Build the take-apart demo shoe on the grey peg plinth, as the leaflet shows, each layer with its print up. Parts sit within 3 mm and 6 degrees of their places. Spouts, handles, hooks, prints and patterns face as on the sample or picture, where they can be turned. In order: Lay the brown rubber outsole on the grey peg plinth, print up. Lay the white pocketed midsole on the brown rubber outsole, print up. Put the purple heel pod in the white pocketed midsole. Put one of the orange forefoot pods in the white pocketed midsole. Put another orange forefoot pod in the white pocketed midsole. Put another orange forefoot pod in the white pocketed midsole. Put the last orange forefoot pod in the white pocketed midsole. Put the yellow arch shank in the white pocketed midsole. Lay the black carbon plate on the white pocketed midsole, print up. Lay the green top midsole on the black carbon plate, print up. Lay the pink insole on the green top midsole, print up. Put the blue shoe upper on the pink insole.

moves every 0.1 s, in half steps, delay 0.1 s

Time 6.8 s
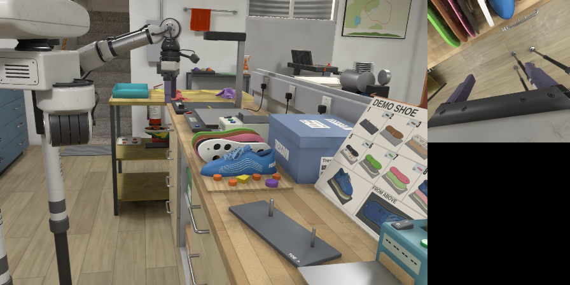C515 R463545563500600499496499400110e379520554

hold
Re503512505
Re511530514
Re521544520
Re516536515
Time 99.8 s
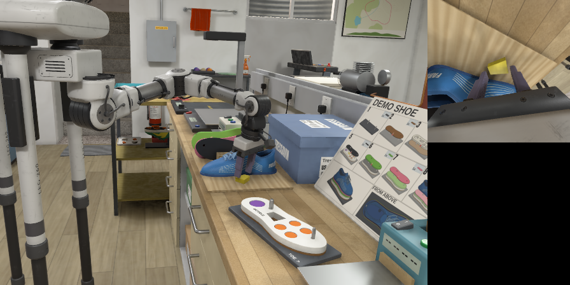C515 R525600530488599511435501424049e467532586

hold
hold
R500500500500500500484
hold
hold
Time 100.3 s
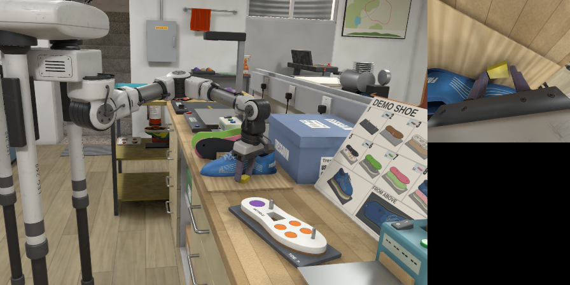C515 R525602530488599511435501424049e467534586

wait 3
R500500500500500500492
hold
hold
R500494498
R501488496500498500500
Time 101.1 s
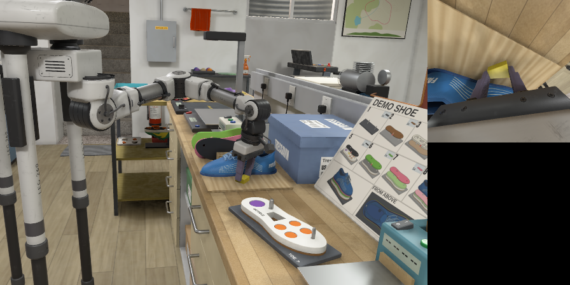C515 R525602530487599511435500424041e467534586

R502480483500492500500
R505474468500486500500
R510470446500476500500
R516470427500466500500e540482458
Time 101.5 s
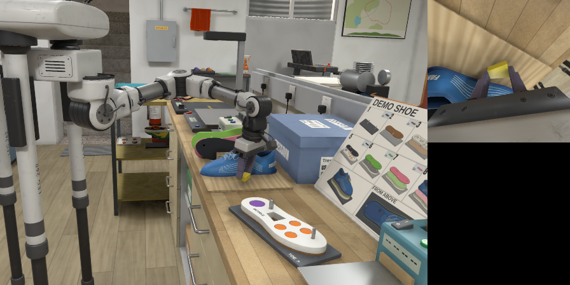C515 R526598526487599511439501421041e469532584

R517476412498460502500e546482449
R517480406498456500500
R519482403500456500500
R518480401500456500500
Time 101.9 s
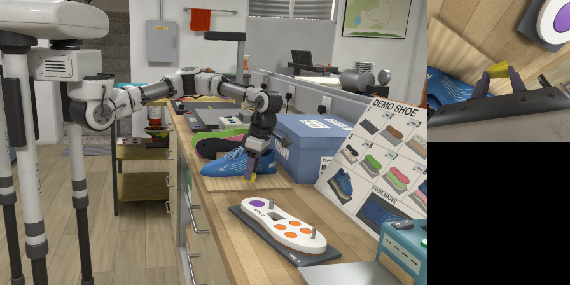C515 R529593508484599506463500407041e479529573

R518480401498454500500e541490435
R519480403498454500500e536486434
R519482403500456500500e534490433
R521486403500456500500e531496431
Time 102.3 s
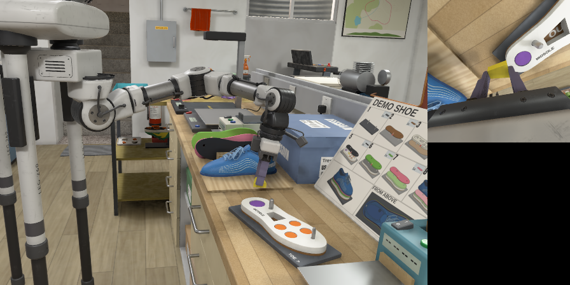C515 R533589488482598501496500400041e488527559

R521494403500456498500e529498430
R519500405498456498500e526502433
R516512418498462500500e520506442
R514524435498470500500
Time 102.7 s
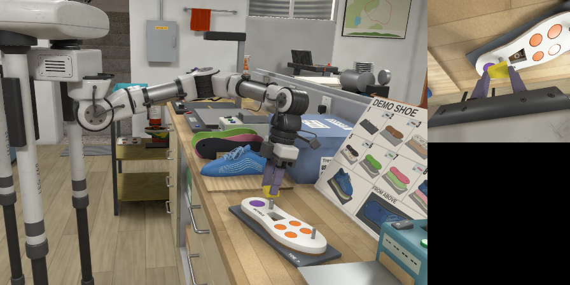C515 R537587467483599496528500404041e494527544

R509532459500480500500
R505532476500490498500
R502524491500496498500
R500514498
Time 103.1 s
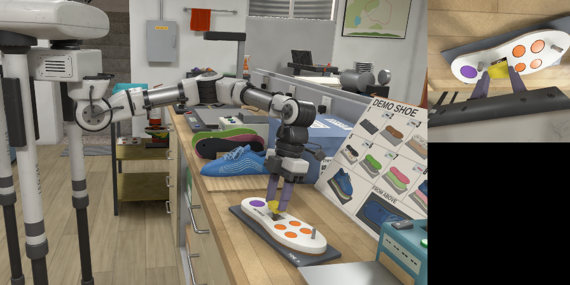C515 R539593457484599493543500410041e497530536

R500506500
hold
hold
hold
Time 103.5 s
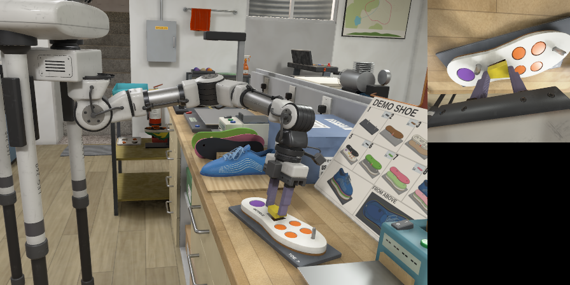C515 R539595456485599492544500410041e497531536

hold
R500502500
R498504500
R498506500
R498508500
R498508500
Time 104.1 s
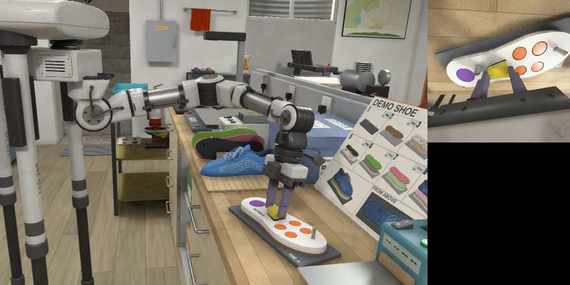C515 R539596457485599492544500410041e497532537

R500510500
R500508500
R500508500
hold
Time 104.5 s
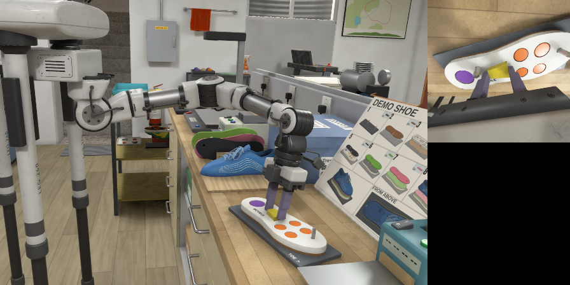C515 R539598457485599493544500410041e497533537

R500502500
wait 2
R500500498500498500510
R500500500500498500507
R500500500
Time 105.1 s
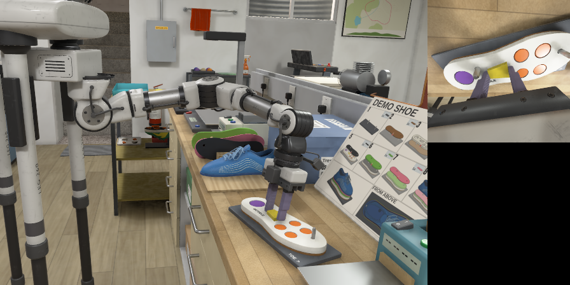C515 R539598456485599492544500410041e497533537

hold
hold
hold
R500496500
R500486500
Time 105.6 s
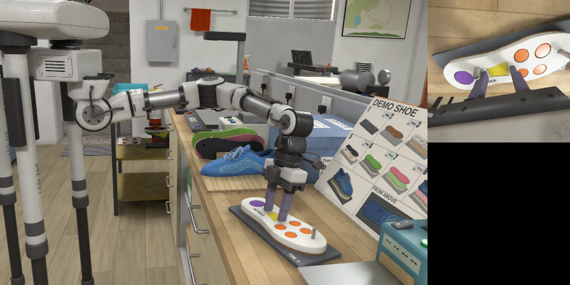C515 R539598457485599492545500410048e497533537

R500480500500502500500
R498478502e498484498
R498474509500506500500e495482505
R497468521500516500500e493482514
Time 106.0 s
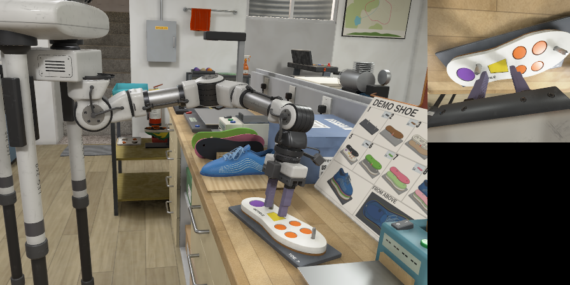C515 R538595457485599492544500410048e497531537

R494468536500528500500e491484523
R491474551502538498500e486484536
R490480562502548498500
R489486570502552498500
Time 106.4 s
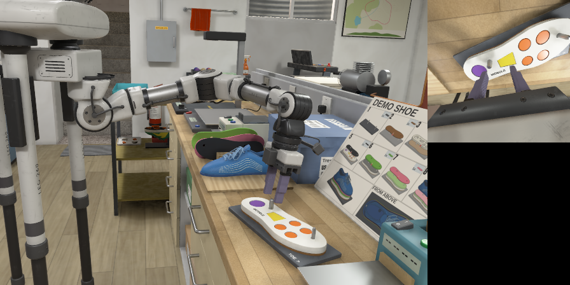C515 R537588464485599495526500403048e495527542

R488492573500554498500
R488492573499556496500e476494555
R490490572499556496465e475492551
R490490572500556498500e473494551
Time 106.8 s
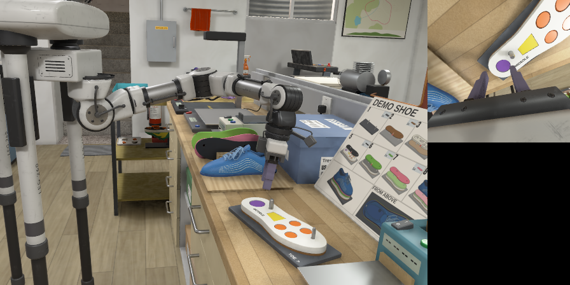C515 R535586479486599501486499401048e491527553

R490492572500556498500
R487492571500556498500
R487490571500554498500
R489490570500554498500e464496549
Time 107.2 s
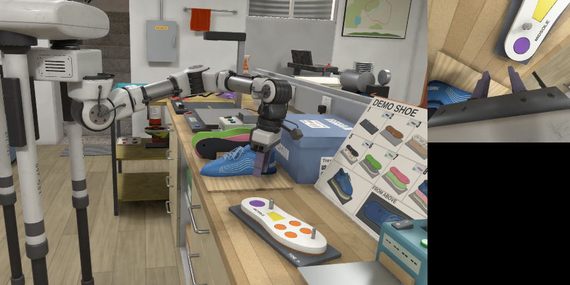C515 R533584494489599505448499415033e484527564

R489492570500556498500
R489492570498556498500
R489492570498556500500
R490490572498556500500e455502547
